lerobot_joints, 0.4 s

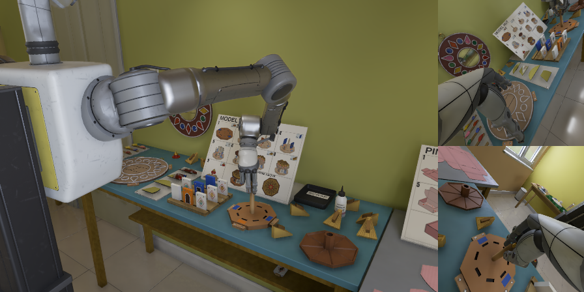R joints 86 43 -120 68 -58 85 8, 562 -267 115, 0 -1 -100, -94 -35 0, 7, tips 16 37 134, 26 61 135, 7 59 135, -11 45 61. L joints 99 101 -135 130 56 -13 31, 498 403 222, 0 0 -100, -82 57 -1, 104, tips 9 10 133, 25 -112 135, 6 -113 135, -11 -113 131. Torso joints 774. Base. Camera -396 -704 650, 81 48 -33, 50 -86 -3
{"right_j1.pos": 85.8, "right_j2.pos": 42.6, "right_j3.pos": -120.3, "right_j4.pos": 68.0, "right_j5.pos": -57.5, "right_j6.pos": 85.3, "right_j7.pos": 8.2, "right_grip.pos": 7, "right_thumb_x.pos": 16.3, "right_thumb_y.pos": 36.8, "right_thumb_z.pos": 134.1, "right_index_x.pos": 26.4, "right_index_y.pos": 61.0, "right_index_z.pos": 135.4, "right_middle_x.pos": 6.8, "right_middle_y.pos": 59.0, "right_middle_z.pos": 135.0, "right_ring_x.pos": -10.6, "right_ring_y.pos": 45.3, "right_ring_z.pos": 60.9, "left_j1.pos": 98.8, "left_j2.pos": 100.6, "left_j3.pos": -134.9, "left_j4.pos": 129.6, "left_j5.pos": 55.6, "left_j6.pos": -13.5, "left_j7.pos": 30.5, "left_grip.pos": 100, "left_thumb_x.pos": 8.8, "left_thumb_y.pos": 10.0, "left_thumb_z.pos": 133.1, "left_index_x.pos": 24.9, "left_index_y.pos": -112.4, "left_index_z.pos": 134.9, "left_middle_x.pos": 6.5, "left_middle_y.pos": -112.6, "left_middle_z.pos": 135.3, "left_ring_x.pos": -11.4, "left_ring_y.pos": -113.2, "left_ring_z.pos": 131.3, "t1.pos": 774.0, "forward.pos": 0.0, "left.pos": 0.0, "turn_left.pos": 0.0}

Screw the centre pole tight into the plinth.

{"right_j1.pos": 79.5, "right_j2.pos": 51.9, "right_j3.pos": -116.2, "right_j4.pos": 68.6, "right_j5.pos": -37.7, "right_j6.pos": 74.6, "right_j7.pos": 38.6, "right_grip.pos": 0, "right_thumb_x.pos": 17.2, "right_thumb_y.pos": 52.2, "right_thumb_z.pos": 129.2, "right_index_x.pos": 24.4, "right_index_y.pos": 52.8, "right_index_z.pos": 132.6, "right_middle_x.pos": 5.9, "right_middle_y.pos": 51.7, "right_middle_z.pos": 131.3, "right_ring_x.pos": -11.6, "right_ring_y.pos": 46.3, "right_ring_z.pos": 59.9, "left_j1.pos": 99.4, "left_j2.pos": 100.8, "left_j3.pos": -135.2, "left_j4.pos": 129.8, "left_j5.pos": 56.3, "left_j6.pos": -13.7, "left_j7.pos": 29.9, "left_grip.pos": 100, "left_thumb_x.pos": 8.8, "left_thumb_y.pos": 9.9, "left_thumb_z.pos": 133.1, "left_index_x.pos": 24.9, "left_index_y.pos": -112.5, "left_index_z.pos": 134.8, "left_middle_x.pos": 6.5, "left_middle_y.pos": -112.6, "left_middle_z.pos": 135.3, "left_ring_x.pos": -11.4, "left_ring_y.pos": -113.2, "left_ring_z.pos": 131.3, "t1.pos": 772.7, "forward.pos": 0.0, "left.pos": 0.0, "turn_left.pos": 0.0}
